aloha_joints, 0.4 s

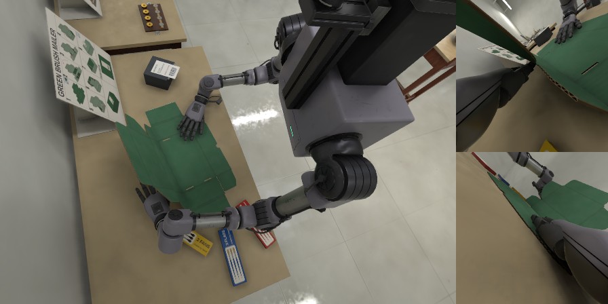R joints -20 23 107 82 -59 -81, 330 -202 727, 22 36 -90, 36 83 42, 30, tips 56 104 74, 30 143 96, 5 153 102, -20 144 98, -44 123 85. L joints 8 5 97 55 -81 -68, 488 138 791, 16 -27 -95, -31 90 -31, 32, tips 63 -101 74, 30 -143 97, 5 -153 102, -20 -144 98, -44 -120 88. Torso joints 454. Base. Camera 393 329 1718, -20 -37 -91, -98 12 17
[0.143, 0.080, 1.688, 0.954, -1.406, -1.190, 0.33, 0.063, -0.101, 0.074, 0.030, -0.143, 0.097, 0.005, -0.153, 0.102, -0.020, -0.144, 0.098, -0.044, -0.120, 0.088, -0.355, 0.401, 1.861, 1.427, -1.022, -1.420, 0.31, 0.056, 0.104, 0.074, 0.030, 0.143, 0.096, 0.005, 0.153, 0.102, -0.020, 0.144, 0.098, -0.044, 0.123, 0.085, 0.454, 0.000, 0.000, 0.000]

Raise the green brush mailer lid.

[0.186, 0.244, 1.631, 1.128, -1.394, -1.193, 0.31, 0.056, -0.104, 0.075, 0.030, -0.143, 0.097, 0.005, -0.154, 0.101, -0.020, -0.144, 0.098, -0.044, -0.122, 0.085, -0.357, 0.375, 1.865, 1.341, -1.030, -1.385, 0.16, 0.058, 0.103, 0.075, 0.029, 0.132, 0.107, 0.005, 0.148, 0.108, -0.020, 0.141, 0.101, -0.044, 0.124, 0.084, 0.453, 0.000, 0.000, 0.000]
